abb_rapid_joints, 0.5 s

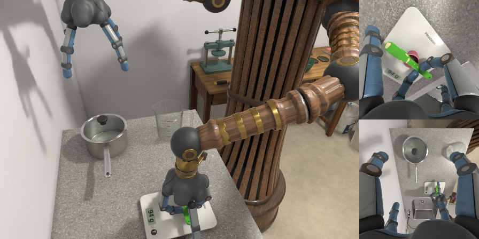R joints 57 108 -79 91 -71 100 127, 699 -362 427, 0 0 -100, 0 100 0, 195, tips 0 -110 179, 109 0 179, 0 109 179, -109 0 179. L joints 13 89 -109 66 97 -72 7, 807 12 53, 0 0 -100, -71 71 0, 12, tips 0 16 163, 127 0 172, 0 -16 163, -122 0 175. Torso joints 415. Camera 1223 228 783, -68 -39 -62, -50 87 0
T_ROB_R: MoveAbsJ [56.9,108.3,-79.4,90.6,-71.4,99.7,127.0], vmax, fine, tool0;
T_ROB_R: g_MoveTo 195.4;
T_ROB_R: Set_thumb [0.0,-109.6,178.9];
T_ROB_R: Set_index [109.4,0.0,179.0];
T_ROB_R: Set_middle [0.0,109.4,179.0];
T_ROB_R: Set_ring [-109.4,0.0,179.0];
T_ROB_L: MoveAbsJ [12.5,89.0,-109.1,65.7,96.9,-71.9,7.5], vmax, fine, tool0;
T_ROB_L: g_MoveTo 11.9;
T_ROB_L: Set_thumb [0.0,15.7,162.6];
T_ROB_L: Set_index [127.4,0.0,172.1];
T_ROB_L: Set_middle [-0.3,-15.8,162.5];
T_ROB_L: Set_ring [-121.8,0.0,174.5];
Set_torso [414.9];

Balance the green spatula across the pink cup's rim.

T_ROB_L: g_MoveTo 40.5;
T_ROB_L: Set_thumb [0.0,32.8,162.6];
T_ROB_L: Set_index [141.6,0.0,161.5];
T_ROB_L: Set_middle [-0.3,-32.8,162.4];
T_ROB_L: Set_ring [-138.9,0.0,164.1];
